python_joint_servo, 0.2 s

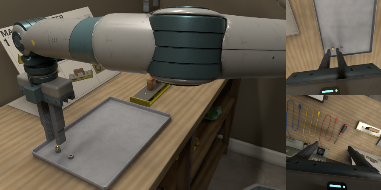R joints 116 35 -101 72 -72 100 -143, 694 -288 254, 0 0 -100, 0 100 0, 128. L joints 103 44 -112 67 104 -82 -81, 725 425 55, 0 -1 -100, -98 19 0, 24. Torso joints 626. Camera 338 875 473, 28 -83 -48, -95 -32 0
right.servo_j([2.016, 0.614, -1.757, 1.259, -1.251, 1.751, -2.502])
right.gripper.move(0.128)
left.servo_j([1.802, 0.762, -1.958, 1.166, 1.823, -1.425, -1.409])
left.gripper.move(0.024)
torso.move(0.626)

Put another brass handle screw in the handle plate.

left.servo_j([1.801, 0.760, -1.957, 1.167, 1.822, -1.423, -1.406])
